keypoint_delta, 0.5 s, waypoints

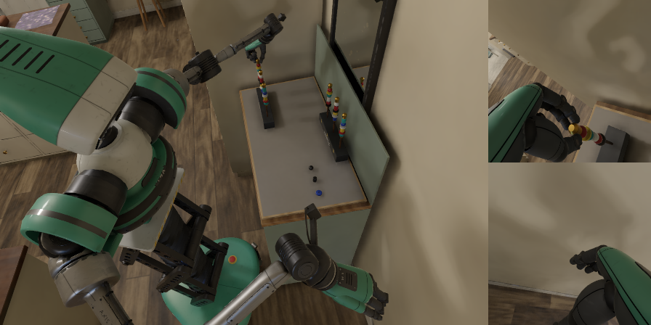R 118 707 183, 0 100 0, 97 0 -23, 96, tips 15 -12 123, 21 106 124, 4 106 125, -13 107 122, -28 104 102. L -57 825 1225, 0 100 0, 84 0 -54, 12, tips 15 -32 124, 24 -60 126, 6 -59 125, -10 -40 66, -22 -39 59. Base. Camera 1865, -11 78 61, 99 14 0

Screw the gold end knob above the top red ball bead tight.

L500501500479499497520500500t501481493i498512496m500506496r500499495l501500497
